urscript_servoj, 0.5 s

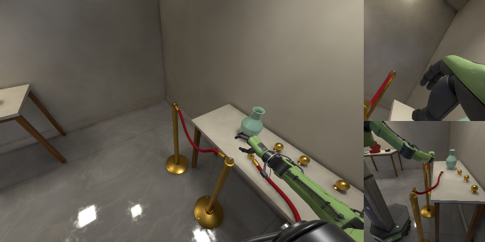R joints -14 54 76 30 55, 502 -459 954, 72 20 -66, 66 9 75, 48, tips 15 15 124, 24 78 126, 6 79 125, -10 41 66. Torso joints 785. Base. Camera 130 -24 1547, 71 -21 -67, -28 -96 0
servoj([-0.2431, 0.9347, 1.3213, 0.5232, 0.9641])
rq_move(126)
set_thumb([0.015, 0.015, 0.124])
set_index([0.024, 0.078, 0.126])
set_middle([0.006, 0.079, 0.125])
set_ring([-0.010, 0.041, 0.066])
set_torso([0.785])
set_base([0.000, 0.000, 0.0000])

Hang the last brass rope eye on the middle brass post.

servoj([-0.3311, 0.9916, 1.4766, -0.0877, 1.2338])
rq_move(125)
set_ring([-0.010, 0.041, 0.065])
set_base([0.000, 0.000, -0.0003])
